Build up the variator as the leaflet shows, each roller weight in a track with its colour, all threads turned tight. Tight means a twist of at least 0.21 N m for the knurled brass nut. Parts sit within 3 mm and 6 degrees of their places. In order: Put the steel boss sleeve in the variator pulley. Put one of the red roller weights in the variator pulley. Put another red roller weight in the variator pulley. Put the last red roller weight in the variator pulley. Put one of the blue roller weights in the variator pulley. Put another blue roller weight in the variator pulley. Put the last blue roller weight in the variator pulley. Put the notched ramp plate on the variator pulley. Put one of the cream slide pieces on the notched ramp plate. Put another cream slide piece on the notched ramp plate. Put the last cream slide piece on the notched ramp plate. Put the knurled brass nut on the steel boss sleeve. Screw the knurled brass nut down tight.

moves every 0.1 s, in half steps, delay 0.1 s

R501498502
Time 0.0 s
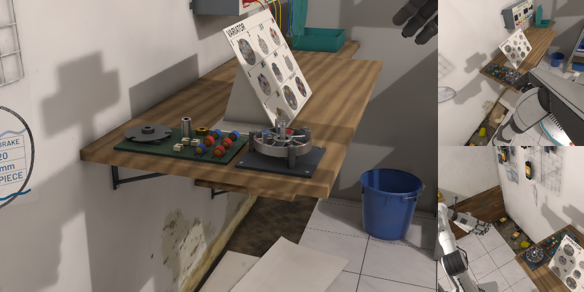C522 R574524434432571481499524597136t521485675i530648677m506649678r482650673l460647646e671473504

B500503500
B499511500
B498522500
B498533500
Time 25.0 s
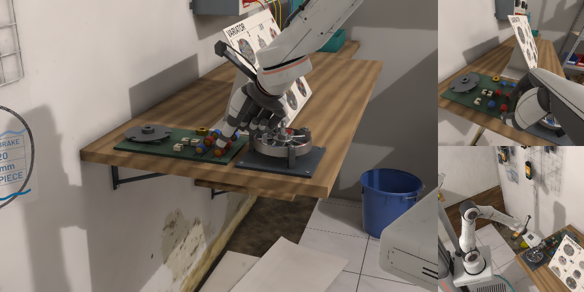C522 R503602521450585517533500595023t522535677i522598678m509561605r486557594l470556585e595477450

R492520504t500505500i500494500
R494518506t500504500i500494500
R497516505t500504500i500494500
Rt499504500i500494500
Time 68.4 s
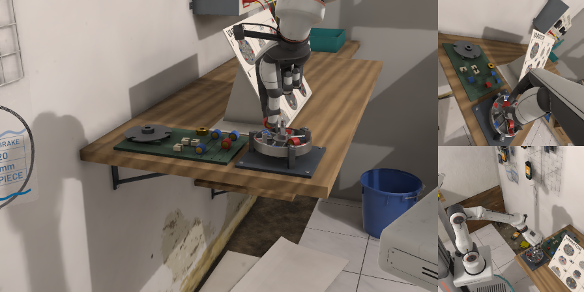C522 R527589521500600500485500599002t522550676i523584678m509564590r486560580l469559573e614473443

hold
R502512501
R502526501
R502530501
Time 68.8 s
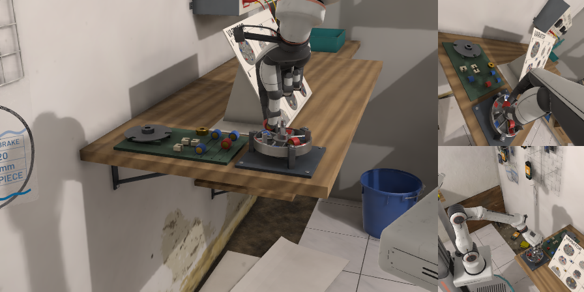C522 R527591521500600500485500599002t522550676i523584678m509564590r485561579l468559572e614473443

R502526501
R502520501
R502516501
R502512501
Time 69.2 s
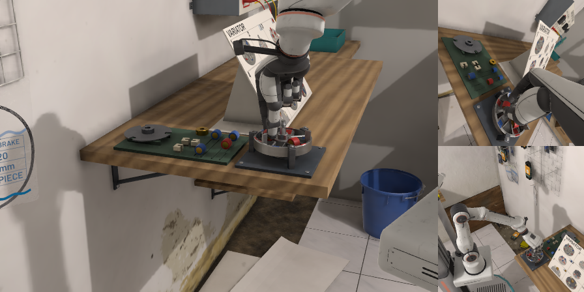C522 R527597521500600500485500599002t522550676i523584678m509564590r485561579l468559572e610474445

R501510498500502500500
hold
hold
hold
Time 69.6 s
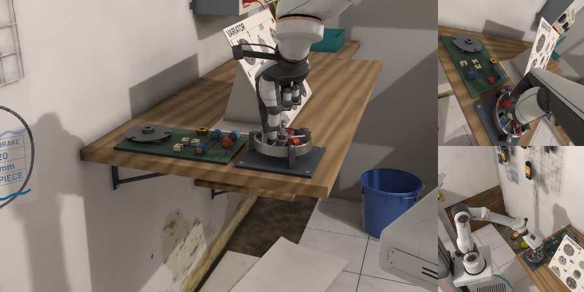C522 R527598521500600500486500599002t522551676i523584678m509564590r485561579l468559572e609474446

Rt501506498i501494498
R503498499501500503500t499500500i500499500
Rt500499500i500501500
Rt500498500i500501500
R502498501499500502500i500502500
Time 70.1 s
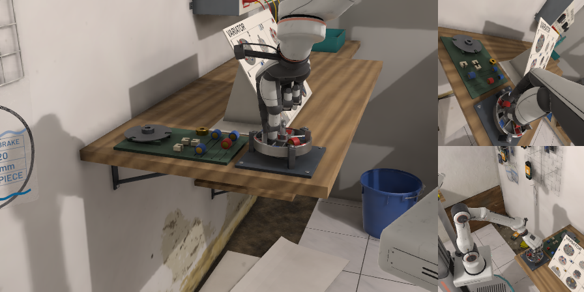C522 R527598521499600500486500599005t521549676i523586678m509564589r485561579l468559572e609474446

Rt500498500i499502500
R503492499
R503486499499500502500t501498500i500501500
R503474499t501492500i500506500m500498504r500498505l501498504
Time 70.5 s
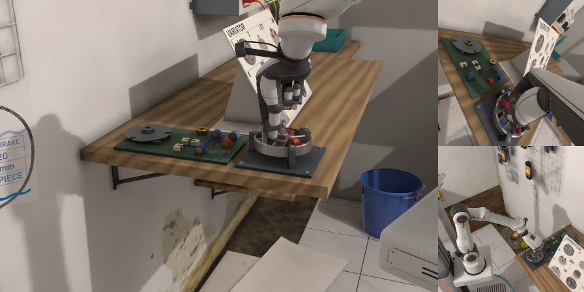C522 R527597521498600500486500599008t521547676i522588678m509564589r485561579l468559572e610474445

R502464501501500503500t500489500i499510500m500496506
R502458501m500499509r500497509l501498508
R499460502500502500500m500500506r500499506l500499505
R484464509498510499500t500498500m500500504r500500505l500500504
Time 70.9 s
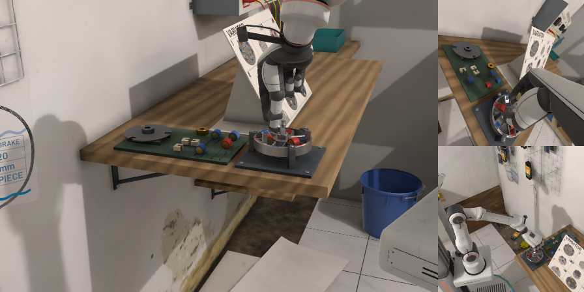C522 R527589521497600500486500599022t521536676i521598678m509561598r486558588l469556579e614473443

R466474518499520497500m500500503r500500503l501500502
R446500531499532497500m500500503r500500503l501500502
R431526538499540497500m500500503l501500502
R426538542501544496500m500500503r500499502
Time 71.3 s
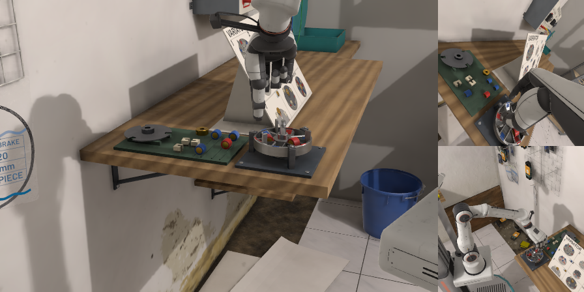C522 R518587526498600499506501600023t521535676i521599678m509560601r486558592l469556583e606474447

R428538539502544497500m500501503l501499502
R447542529501534498500r500499501
R469542518500518500500m499501502
R489526509502508501500
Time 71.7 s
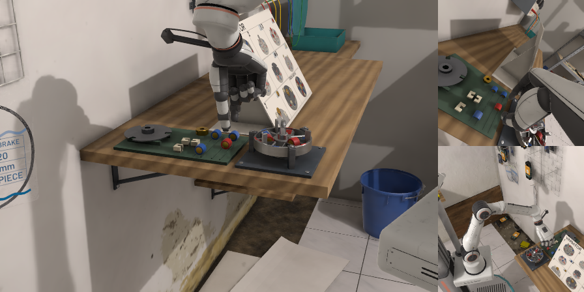C522 R504597534501600499535500594024t521535676i521599678m509561605r486557594l470555585e579484460

R499508502m500501501
hold
R502498501499500502500
R502498501
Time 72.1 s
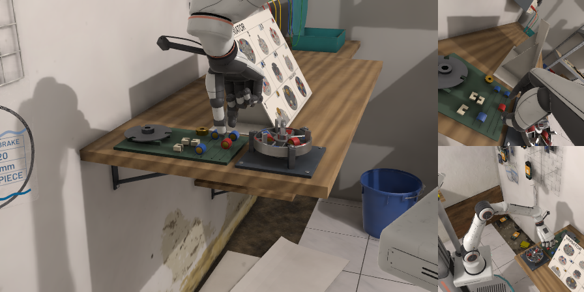C522 R503599534500600500536500593024t521535676i521599678m509562605r486557594l470555585e578485461

R503498499500500500500
hold
hold
R503512499
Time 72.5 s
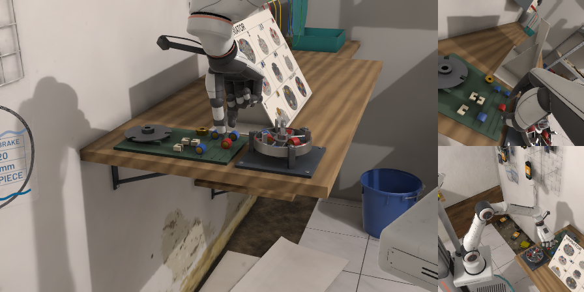C522 R503599534500600500536500593024t521535676i521599678m509562605r486557594l470555585e578485461

R503524499t500502500i500496500
R504528501t500504500i500494500
R504524501t500504500i500494499
R504518501t500504500i500493499
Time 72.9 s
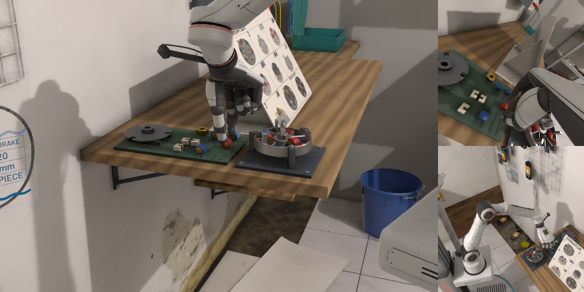C522 R504604535500600500536500593018t522538676i522594678m509562606r486557594l470555585e576487462

R503512499t500503500i500495500
R503506499t500503500
Rt499504500i500496500
Rt500504500i501495500
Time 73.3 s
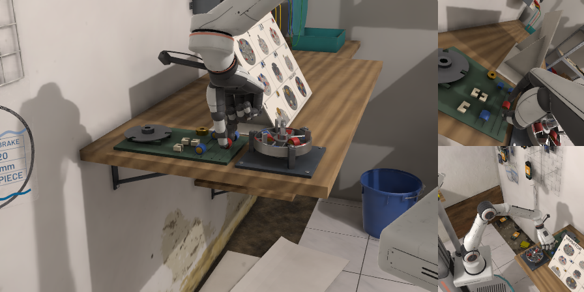C522 R504606535500600500536500593013t522542676i522589678m509562606r486557594l470555585e575487462

Rt500504500i501495500
Rt500504500i500495500
Rt500504500i500495500
R503494499t500499500i500499500
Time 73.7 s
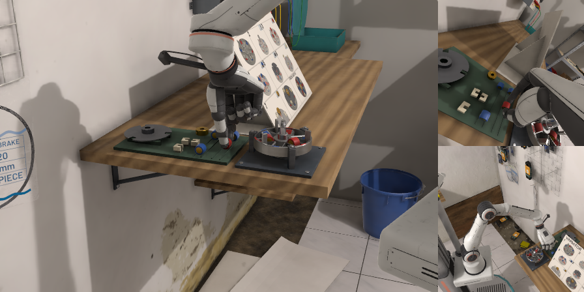C522 R504606535500600500536500593005t521546677i522583679m509562606r486557594l470555585e575487462

R503478499t500504499i501495498m500500499r500500499l500500499
R506460499502504501500t501509497i502490496m500499495r500500496l501500496
R514448497502518501500t501513496i502488496
R527446496500534500500i501490497m500500495r500500496l501501496
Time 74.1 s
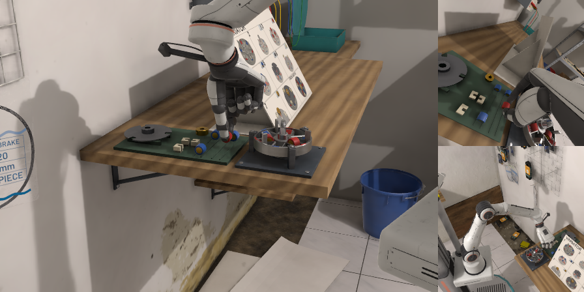C522 R504601535500600501539500592004t521547676i523581678m509562602r486557591l470555582e577486461

R539458495498550499500i501489497m500500495r500500496l501501496
R551470493498564499500r500501496
R556478492498570499500i502488496m500500496r500501496l500501497
R556480492498572499500m500500496r500501496l500501497
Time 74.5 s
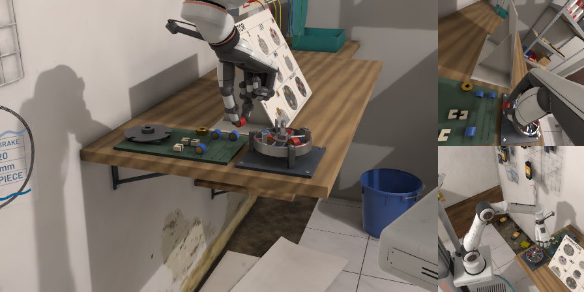C522 R513592533499600500572500569003t521548676i522582678m509562597r486557586l470557577e577486462

R556482492498572499500
R556480492499574497500i502489496m500500496r500501497l500501497
R556480492498572496500
R556482492497572498500t502512497m500501497r499502498l500501498
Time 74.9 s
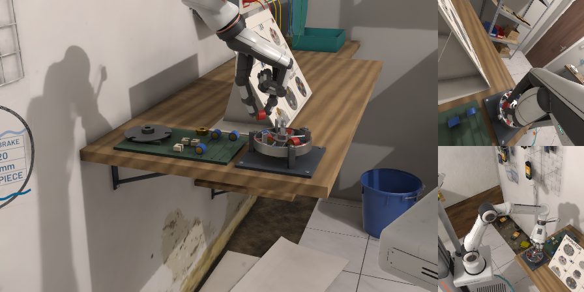C522 R525588532499600501598501522003t521547676i523581678m509562592r486558582l469558574e576488466

R558484493498572499500
R552490494498566499500m500502498r499502498l500501499
R539508495498548499500
R524524497498528499500
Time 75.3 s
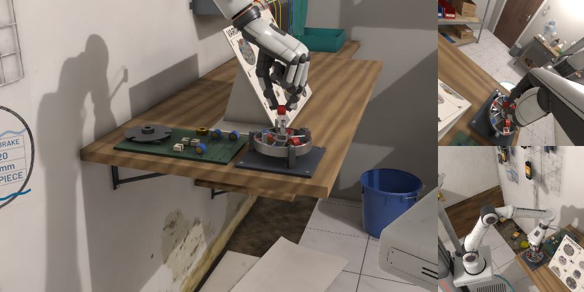C522 R536585530499600501596501472004t521548676i523582678m510564590r485560580l469559572e579488472

R514522497498516499500
R507508497498506499500
hold
hold
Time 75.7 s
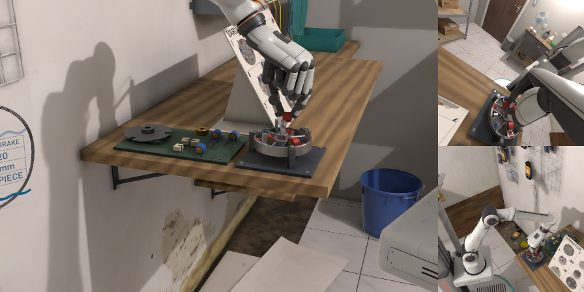C522 R538589530500600500593500462004t521548676i523582678m510564589r485560579l469560572e579489474

hold
R502514501
R502526501500498500500
R501530498
R501526498
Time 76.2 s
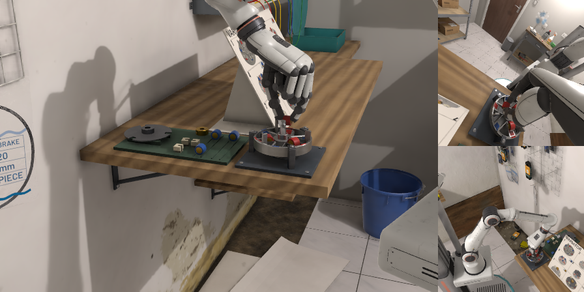C522 R538592530500600500593500463004t521548676i523582678m510564589r485560579l469560572e578490475

R503522499
R503516499500498500500
R501510498
R501508498
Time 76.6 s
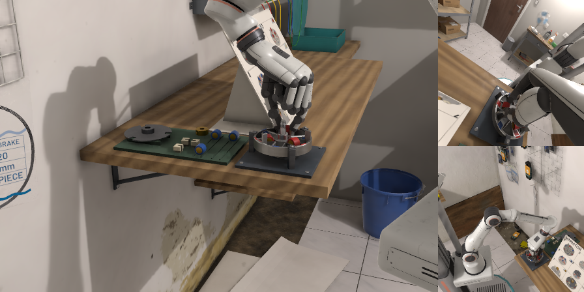C522 R538597530500600500593500464004t521548676i523582678m510564589r485560579l469560572e577491476

hold
hold
hold
Rt501506498i501494498
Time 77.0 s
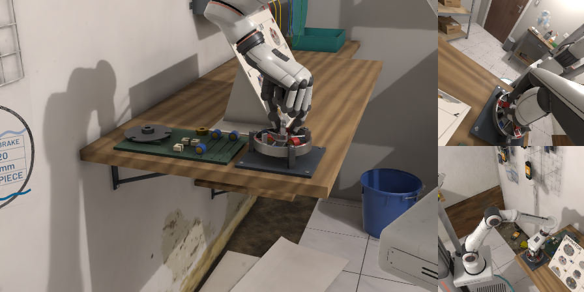C522 R538599530500600500593500464004t521548676i523582678m510564589r485560579l469560572e576492476

Rt500501500i500499500
R503498499503500499500t500499500i500501500
Rt500498500i500501500
R501498498t500498500i500502500
R501496498t500498500i499502500
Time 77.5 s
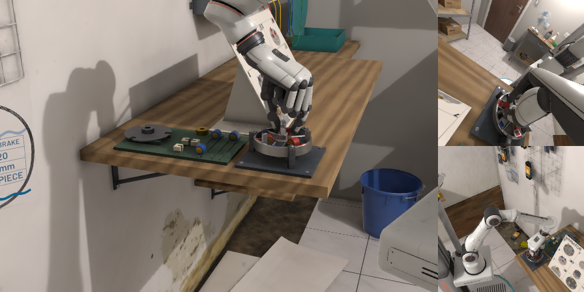C522 R538599530501600501593500464008t521545676i523583678m510564589r485560579l469560572e577491476

R501492498503500499500
R501484498i499504500m500497505r500500504l501498505
R501474498t500494500i499509500m500499505r500498505
R503462499t500491500i499512500m499499510r500497510l501497508
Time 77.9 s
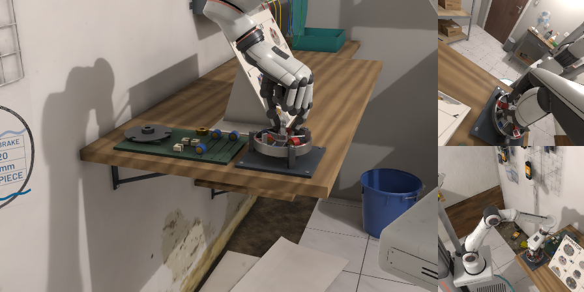C522 R538596530501600502593500464010t521543676i522587678m510562592r486560582l469558575e577491475

R501454498m499500506r500499506l500499505
R497454501500496500500r500501505l500500504
R479462505497476501500m500500503r500500503l501500502
R460474509494452501500r500500503l501500502
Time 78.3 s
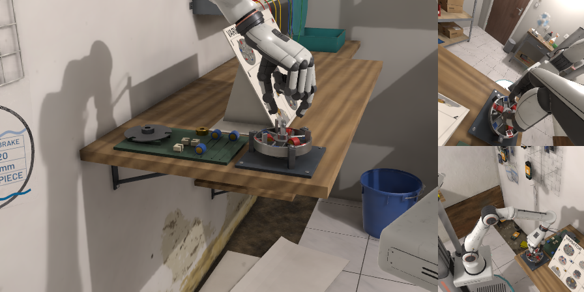C522 R536586530500600502596501472024t521535676i521598678m509562600r486558591l469556582e579489472

R447496515491434499500m500500503r500499502l501500502
R441514520491426499500m500500503r500499502l501500502
R439522526491422499500m500500503l501499501
R442520529491422499500m500500503
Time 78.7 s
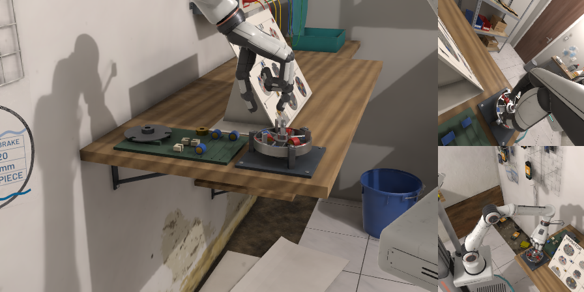C522 R525587534502600495598499518024t521535676i521598678m509562603r486557594l470556584e574491471

R443520534491420499500
R444522537492420497500
R446522541495422497500
R451520541497426498500
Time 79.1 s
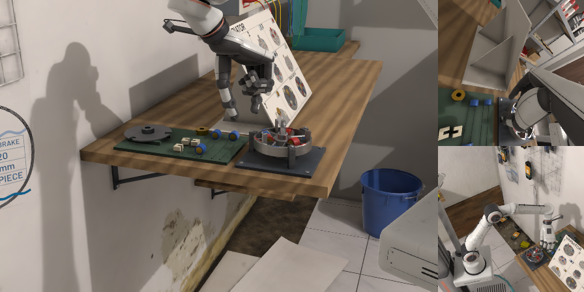C522 R512592541510599490571500570024t521535676i521598678m509562605r486557594l470555584e570493470

R465528534497440498500
R479536524498458499500
R491528513502476501500
hold
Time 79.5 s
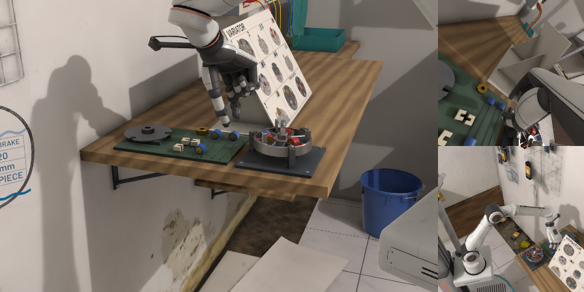C522 R505598548518598492538501593024t521535676i521598678m509562605r486557594l470555584e568494471

hold
hold
hold
R504512501
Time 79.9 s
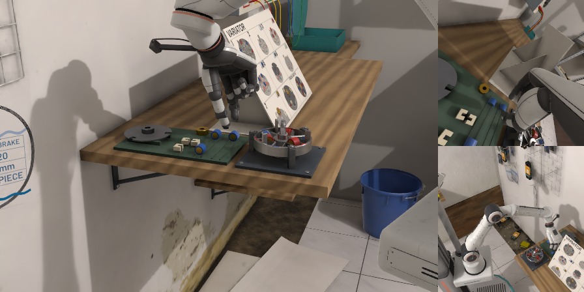C522 R505599548517598494536500593024t521535676i521598678m509562605r486557594l470555584e569494470

R506526499t500502501i500496500
R507530500t500504501i500494500
R506524499501498503500t500505500i500494500
R506516499t500506500i500494500
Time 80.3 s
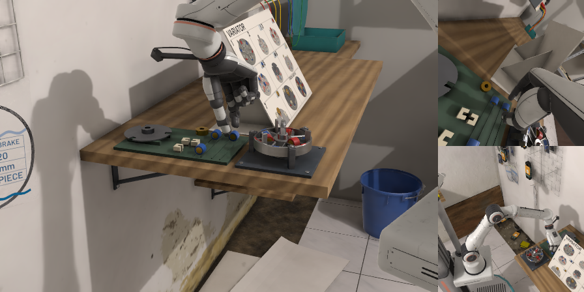C522 R506604548516598494536500593019t521538677i521594678m509562606r486557594l470555584e568495471

R504510501t500506500i500494500
Rt500505500i500493500
Rt500505500i501493500
R503498499t500505500i501493500
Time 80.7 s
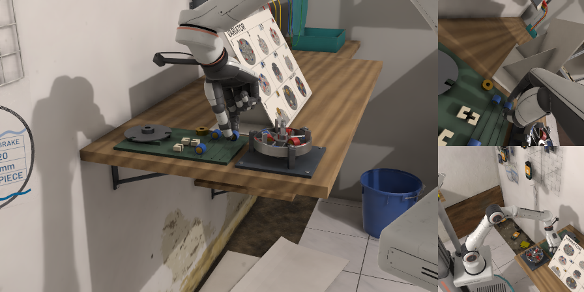C522 R506606548516599494536500593008t521544677i522586679m509562606r486557594l470555584e568495471

Rt500505500i501493500
Rt500503499i500496499
Rt500507498i501492497m500500498r500500498l500500499
R503496499t501512496i502488495m500499495r500500496l501500496
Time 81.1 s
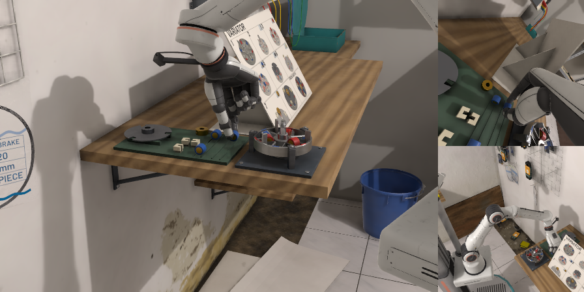C522 R506606548516599494536500593004t521547677i522582679m509562606r486557594l470555584e568495471

R503478499t501514496i502487496r500500496
R503458495500502500500i502488496m500500495r500500496l501501496
R512442482502510504500t501513496m500500495r500500496l501501496
R523440465505522511500m500500496r500501496
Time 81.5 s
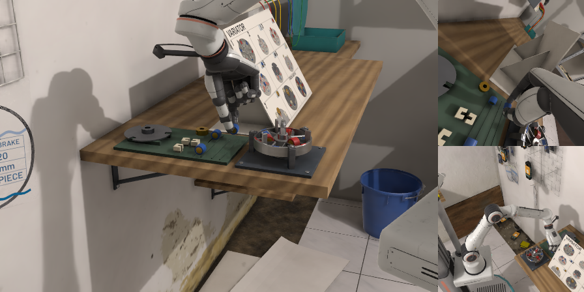C522 R507600547515599494537500593003t521548677i522582678m509562599r486557588l470556579e569493470

R545446444509536516500m500500496r500501496l500501497
R567454429513550521500m500500496r500501496l500501497
R583460433515556520500m500500496r500501496l500501497
R588466444517556518500m500500496l500501497
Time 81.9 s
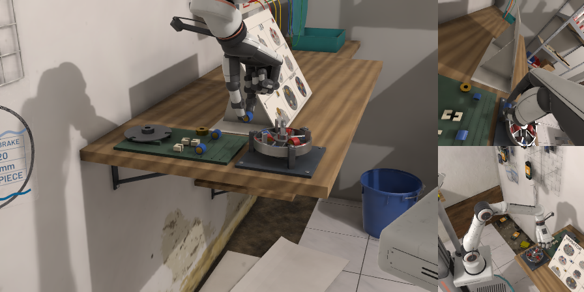C522 R517589535500600500564500577003t521548677i523582678m509562594r486558583l470557575e581484462

R568492466512542511500m500501496r499502498l500501498
R544518484507526504500
R522522496502514501500m500502498r499502498l500501499
hold
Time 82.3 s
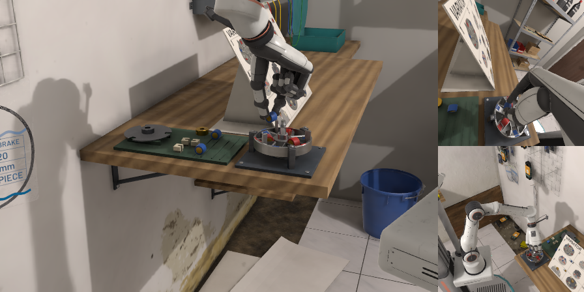C522 R529589529492599510582501558003t521548677i523582678m509563590r486559581l469559573e591479455

hold
R503500499
hold
hold
